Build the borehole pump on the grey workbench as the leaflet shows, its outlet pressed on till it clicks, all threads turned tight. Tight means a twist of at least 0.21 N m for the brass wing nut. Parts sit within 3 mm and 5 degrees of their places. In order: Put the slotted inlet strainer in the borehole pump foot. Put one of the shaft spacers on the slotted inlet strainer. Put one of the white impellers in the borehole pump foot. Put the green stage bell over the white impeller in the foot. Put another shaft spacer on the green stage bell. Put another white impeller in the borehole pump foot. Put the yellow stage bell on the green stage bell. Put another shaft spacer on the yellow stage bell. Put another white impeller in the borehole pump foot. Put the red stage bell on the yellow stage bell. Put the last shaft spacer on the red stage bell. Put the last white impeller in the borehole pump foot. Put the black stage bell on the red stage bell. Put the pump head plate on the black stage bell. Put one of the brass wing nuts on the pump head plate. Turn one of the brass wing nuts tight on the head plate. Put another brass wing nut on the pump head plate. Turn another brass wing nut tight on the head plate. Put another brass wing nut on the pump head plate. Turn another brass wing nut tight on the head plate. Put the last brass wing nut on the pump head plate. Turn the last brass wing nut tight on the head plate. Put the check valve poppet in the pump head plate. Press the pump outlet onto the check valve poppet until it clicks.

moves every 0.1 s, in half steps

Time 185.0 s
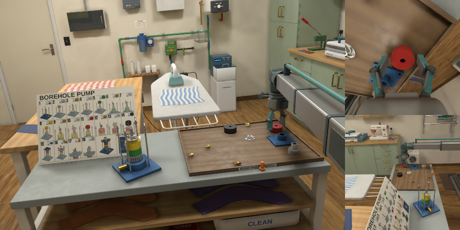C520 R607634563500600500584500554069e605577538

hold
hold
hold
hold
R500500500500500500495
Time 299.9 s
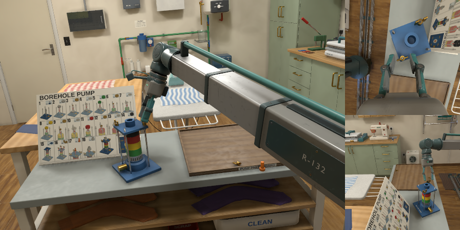C520 R468588499463592490474500596037e501539483

R496494499518500436500
R496494499516500444500
R496496499511500457500
hold
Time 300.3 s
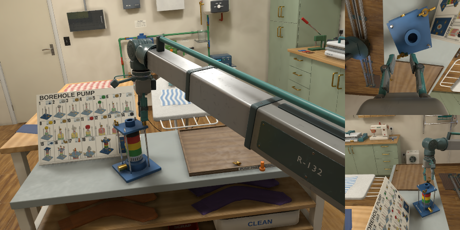C520 R467587499496600499474500596037e483534479

hold
hold
hold
hold
R498502500500478500494
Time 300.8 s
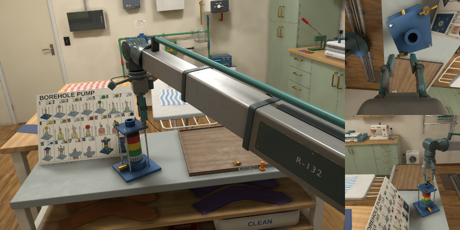C520 R468587499500600500474500597037e481534479

R500502500500454500500
R500500500500424500500
R500500500500404500500
R500500500500392500500
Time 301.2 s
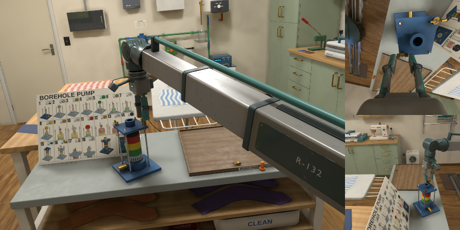C520 R467587499500600500442500581031e481534479

R500500500500388500500
R500500500500386500500
R500500500500388500500
R500502500500400500500
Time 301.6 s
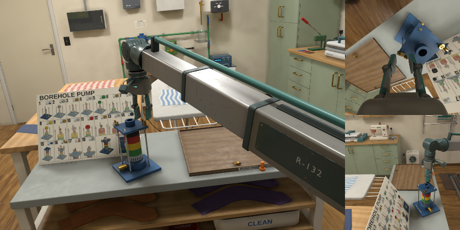C520 R467587499500600500405500530031e481534479

R500504500500418500500
R500510500500446500500
R500516500
hold
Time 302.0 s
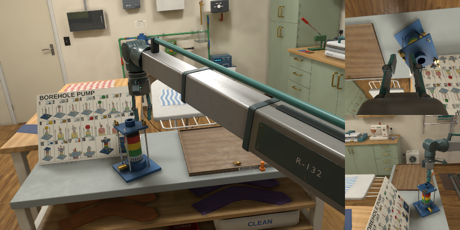C520 R467588499500600500400500493031e481536479

R500508500
hold
hold
R500500500500522500477
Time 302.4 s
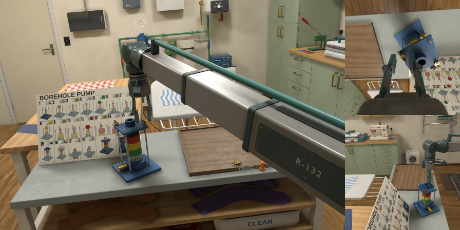C520 R467589499500600500400500492031e481537479

R500500500500548500500
R500500500500586500500
R500500500500614500500
R498500500500634500500
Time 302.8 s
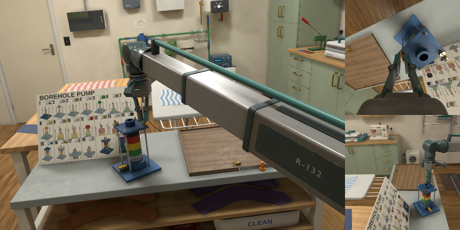C520 R468589499500600500405500531006e481537479

R498500500500642500500
R498500500500644500500
R498500500500644500500
R498500500500644500500
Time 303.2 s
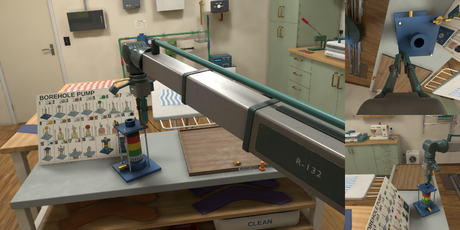C520 R468589499500600500457500591007e481537479

R500500500502646500500
R500500500502646500500
R500500500500646500500
R500500500500644500500
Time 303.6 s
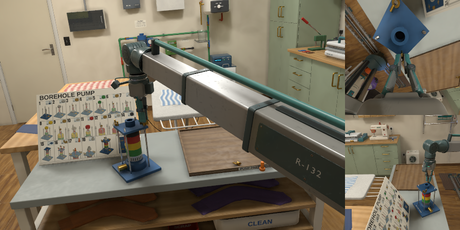C520 R467589499500600500538500592007e481537479

R500500500500644500500
R500500500500644500500
R500498500500644500500
R500498500500644500500
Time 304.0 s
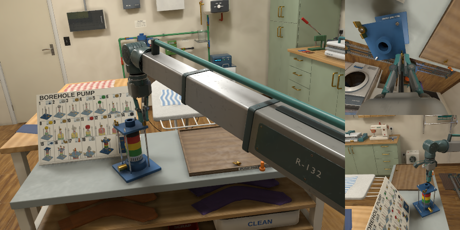C520 R468589499500600500594500535007e481537479

R500498500500646500500
R498500500500646500500
R498500500500646500500
R498500500500644500500
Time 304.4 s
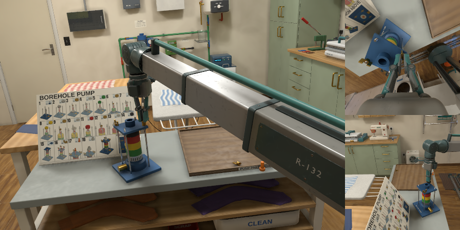C520 R468589499501600500589499454007e481537479

R498500500502644500500
R498500500502644500500
R498500500502644500500
R498500500500644502500
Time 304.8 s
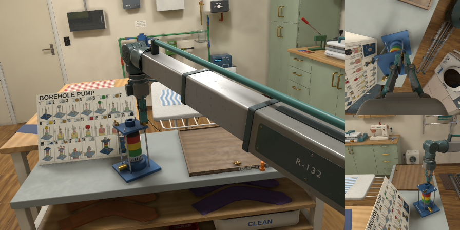C520 R468589499501600500527500404007e481537479

R500500500500644502500
R500500500500646500500
R500500500500638500500
R500500500500600500500
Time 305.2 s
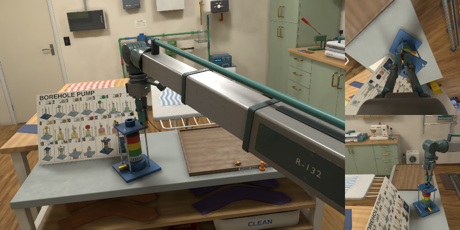C520 R467589499500600500448500415007e481537479

hold
R500500500500520500500
hold
hold
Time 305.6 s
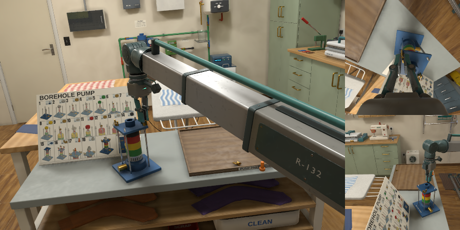C520 R467589499500600500429500429007e481537479

hold
R500494500500500500525
R500490500500496500500
R500486500500478500500
R500486500500452500500
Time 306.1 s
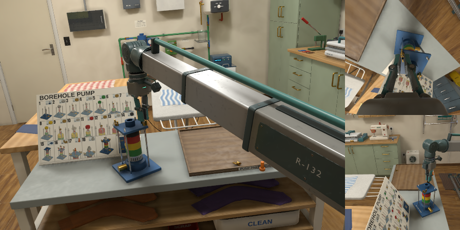C520 R467588499500600500431500427013e481535479

R500492500500414500500
R500496500500384500500
R500500500500364500500
R500500500500356500500
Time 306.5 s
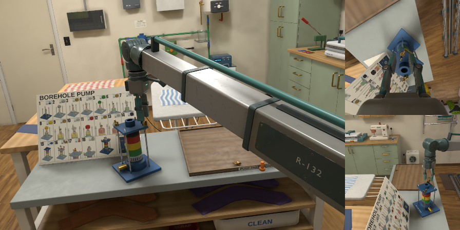C520 R467587499500600500482500402032e481534479

R500500500500354500500
R500500500500352500500
R500500500500352500500
R500500500500352500500
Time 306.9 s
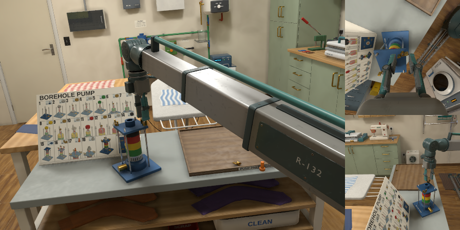C520 R467587499500600500552500415032e481534479

R500500500500352500500
R500500500500352500500
R500500500500352500500
R500500500500354500500
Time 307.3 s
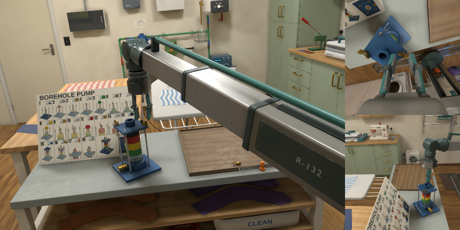C520 R467587499500600500600500493032e481534479

R500500500500354500500
R500500500500352500500
R500500500500352500500
R500500500500352500500
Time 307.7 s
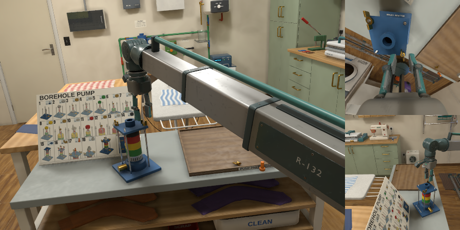C520 R467587499500600500571500570032e481534479

R500500500500352500500
R500500500500352500500
R500500500500352500500
R500500500500352500500
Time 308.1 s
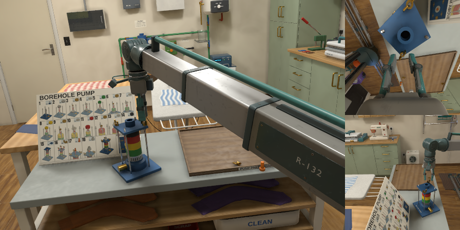C520 R467587499500600500495500600032e481534479

R500500500500354500500
R500500500500354500500
R500500500500352500500
R500500500500352500500
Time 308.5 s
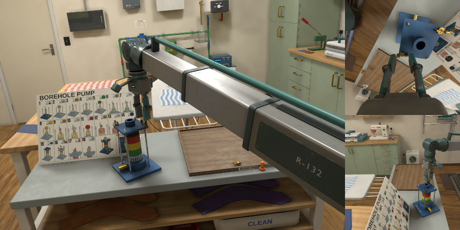C520 R467587499500600500429500571032e481534479

R500500500500352500500
R500502500500356500500
R500502500500378500500
R500504500500404500500
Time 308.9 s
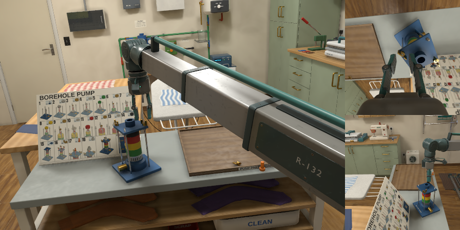C520 R467587499500600500401500487032e481535479

R500510500500442500500
R500516500
R500516500
hold
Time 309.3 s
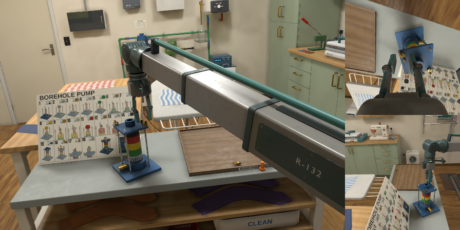C520 R467589499501600500407500462032e481536479

hold
hold
R500500500500522500477
R500500500500548500500
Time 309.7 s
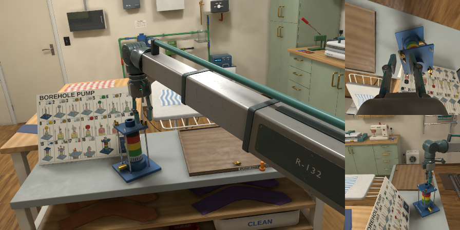C520 R467589499501600500407500462032e481537479

R500498500500588500500
R500498500500620500500
R500500500502640500500
R500500500502650500500
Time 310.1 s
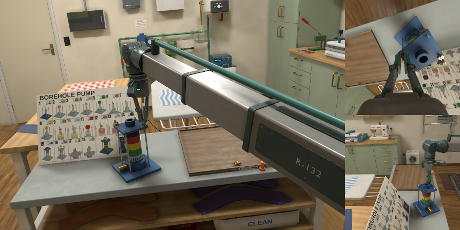C520 R468589499500600500403500522007e481537479

R500500500502652500500
R500500500500654500500
R498500500500652500500
R498500500500652500500
